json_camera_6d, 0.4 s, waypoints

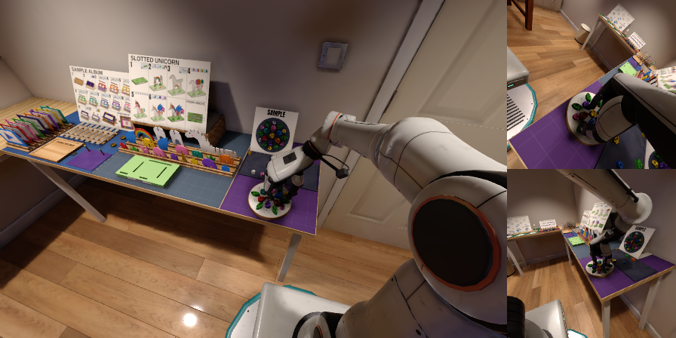R 96 96 668, 0 70 71, -100 6 -6, 23, tips 21 35 177, 22 98 178, 8 62 106, -14 57 94, -30 55 85. Camera 611, 0 -70 -71
{"arm": {"position": [0.096, 0.096, 0.668], "rotation": [0.082, 0.711, -0.699, -0.997, 0.058, -0.058], "gripper": 0.023, "thumb": [0.021, 0.035, 0.177], "index": [0.022, 0.098, 0.178], "middle": [0.008, 0.062, 0.106], "ring": [-0.014, 0.057, 0.094], "little": [-0.030, 0.055, 0.085]}}

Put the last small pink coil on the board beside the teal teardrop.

{"arm": {"position": [0.042, -0.005, 0.776], "rotation": [0.091, 0.716, -0.693, -0.996, 0.061, -0.068], "gripper": 0.025, "thumb": [0.022, 0.034, 0.177], "index": [0.022, 0.100, 0.178], "middle": [0.008, 0.062, 0.106], "ring": [-0.014, 0.057, 0.094], "little": [-0.030, 0.056, 0.085]}}
